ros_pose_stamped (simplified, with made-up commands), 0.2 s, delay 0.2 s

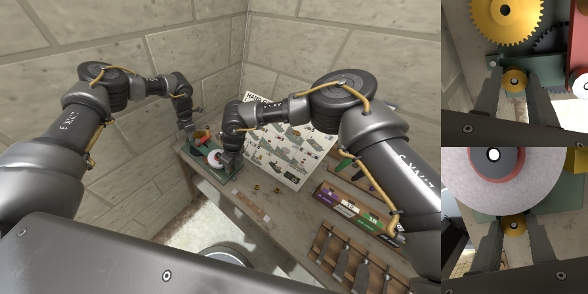R 482 48 67, -1 0 -100, 89 -46 -1, 28. L 629 292 67, 1 0 -100, -77 -64 -1, 28. Base. Camera 126 17 623, 64 14 -76, 21 -98 0
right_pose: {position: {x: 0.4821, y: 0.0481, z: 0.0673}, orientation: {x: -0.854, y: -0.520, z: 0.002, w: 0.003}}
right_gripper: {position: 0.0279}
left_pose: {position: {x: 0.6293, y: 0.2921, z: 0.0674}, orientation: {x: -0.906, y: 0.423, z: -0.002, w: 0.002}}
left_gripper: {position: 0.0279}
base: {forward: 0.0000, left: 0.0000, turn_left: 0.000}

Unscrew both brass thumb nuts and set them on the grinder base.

right_pose: {position: {x: 0.4858, y: 0.0464, z: 0.0672}, orientation: {x: -0.623, y: -0.782, z: 0.002, w: 0.003}}
right_gripper: {position: 0.0000}
left_pose: {position: {x: 0.6284, y: 0.2919, z: 0.0671}, orientation: {x: -0.997, y: 0.081, z: -0.001, w: 0.003}}
left_gripper: {position: 0.0002}
base: {forward: 0.0000, left: 0.0000, turn_left: 0.001}
